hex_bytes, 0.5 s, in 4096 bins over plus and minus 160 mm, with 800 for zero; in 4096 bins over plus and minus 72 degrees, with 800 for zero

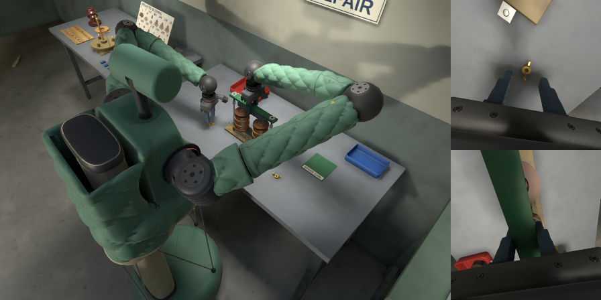R 117 897 1086, 0 100 0, -73 0 -68, 32. L -91 1036 1192, 0 100 0, -45 0 -89, 46. Base. Camera 1092, -1 74 68, 100 1 0

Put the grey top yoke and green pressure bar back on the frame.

803800887800800800CCF804806800800800800948800800800
